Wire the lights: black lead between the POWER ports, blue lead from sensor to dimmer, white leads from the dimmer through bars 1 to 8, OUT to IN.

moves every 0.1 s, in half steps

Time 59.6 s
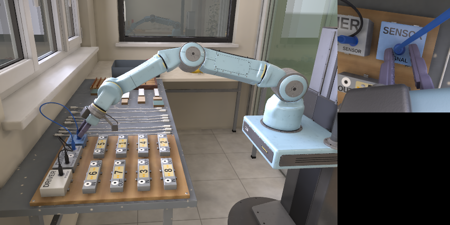C522 R418613473443577472456500590021e520546511

R512466503
R515440506
R521420507502500496500
R536422513505504487500
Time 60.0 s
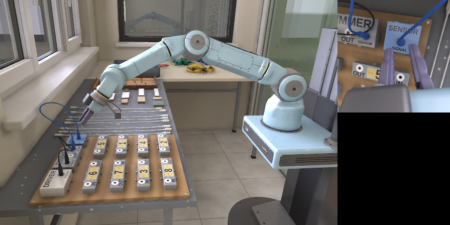C522 R422599475444579473457500590021e524535513

R554440521511506474500
R577468528516510461500
R596492534521512450500
R608502537522514442500
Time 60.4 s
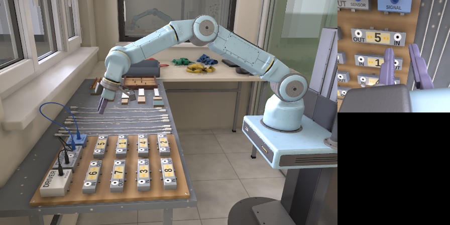C522 R440593481469594488464500593021e530521510

R612504539521514439500
R614504537521514439500e510486491
R614506537519514439500e504494495
R614514537516516437500
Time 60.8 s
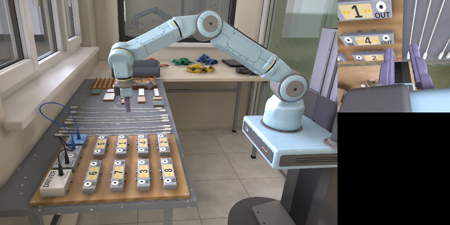C522 R465594490513599503476500597021e533517508

R613520535514514436500
R613530537513514438500
R610538533511514437500
R600544529509512443500
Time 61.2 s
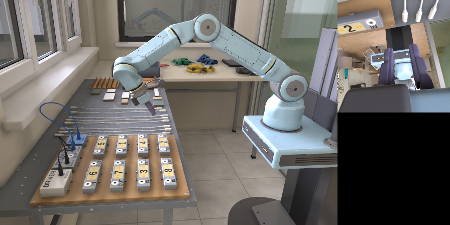C522 R489600497555583507486500599021e531519508

R585550525508510451500
R559558519504508465500
R530564511501504481500
R512552503501502492500
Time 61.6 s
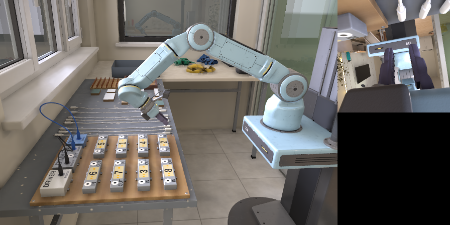C522 R500613501572569506491500600021e527527510

R504536500
R500520500
R499506502
hold
hold
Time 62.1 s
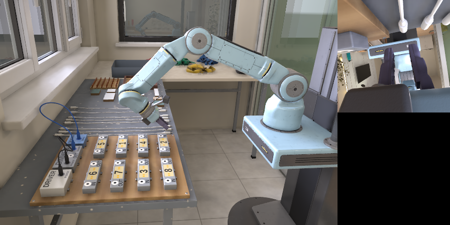C522 R500616501572569506492499600021e525531510

R501510503
R500522504499498502500
R499530508
R499532508
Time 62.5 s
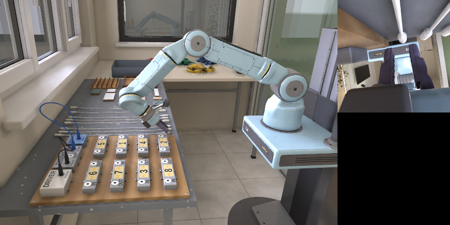C522 R500621502572569507491500600021e524533510

R500526506
R500518504499500502479
R500508504
R500502506
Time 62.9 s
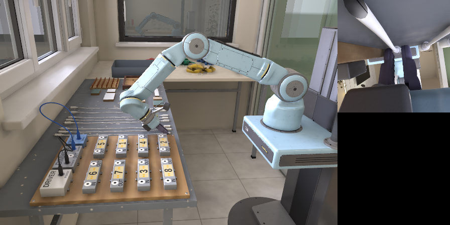C522 R500624503571570507491500600011e524535511

R500500506
R500500506
hold
hold
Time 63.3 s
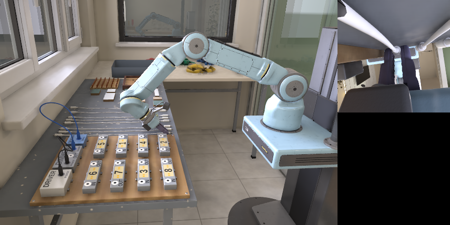C522 R500624504571570507491500600010e524535512

hold
R504488500
R511472500
R527448503498500504500
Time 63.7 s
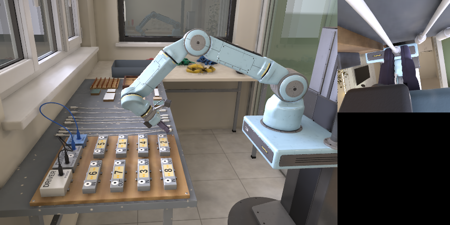C522 R501620504571570507491500600010e525532512

R544430503499500508500
R563418505498500514500e564388518
R574416505499500519500
R575418503499500523500
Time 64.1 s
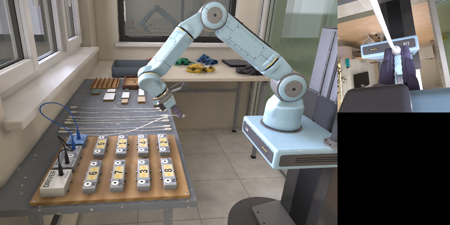C522 R516602505562578505491500600010e538509515

R561424495498502525500
R519438482498502532500
R470454463497504538500
R425472447496504540500
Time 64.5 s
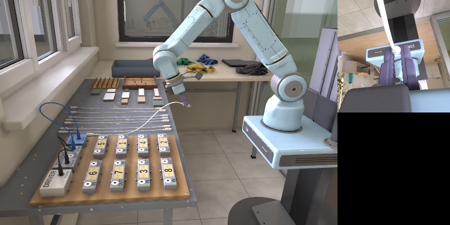C522 R516590500540592503493500600010e555491514

R397480435497506544500
R386488430498508547500
R387490424499508549500
R391494419499506549500
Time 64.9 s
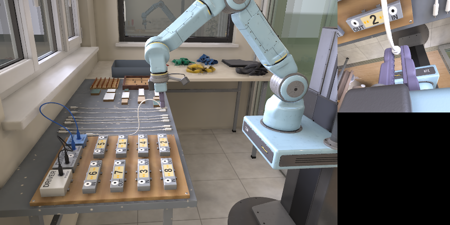C522 R495588486511599500497500600010e554492506

R395498414498506551500
R395502414500508552500
R395502414501508550500
R393504414502506546500
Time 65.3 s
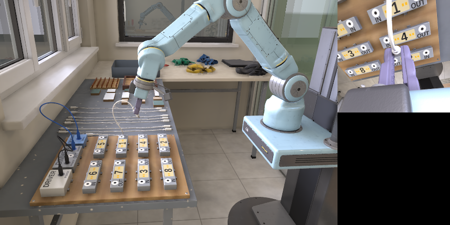C522 R469587465470595500503500600010e551497493

R395506421503506545500
R393510424502506542500
R390510427503506540500
R383516442502504536500
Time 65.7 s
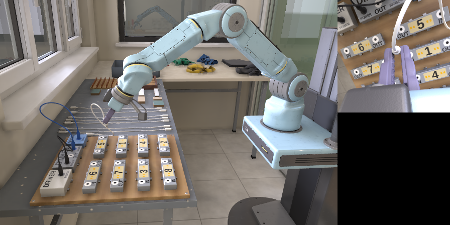C522 R446589449443582503507501600010e545510476

R384520455503504529500
R395528475503504523500
R414532483504502517500
R432542491503502512500
